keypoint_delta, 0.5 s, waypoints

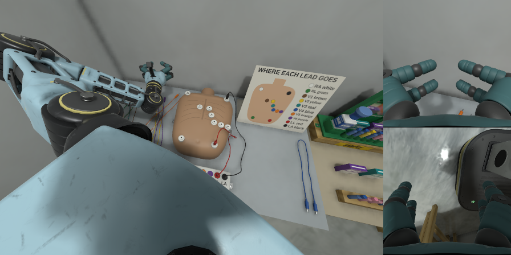R 158 929 -329, -3 100 -4, -80 0 60, 112, tips 19 -66 131, 19 66 131, -19 66 131, -19 -66 131. L -151 396 532, -2 3 100, 100 -1 2, 28, tips 19 22 109, 19 -22 109, -19 -22 109, -19 22 109. Base. Head 40 62. Camera 1439, 0 88 47, 100 0 0

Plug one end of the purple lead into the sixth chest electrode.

R500500500500500500500500500t500500500i500500500m500500500r500500500 L544448545381598469389597413t500499500i500500500m500500500r500500500 B500500500
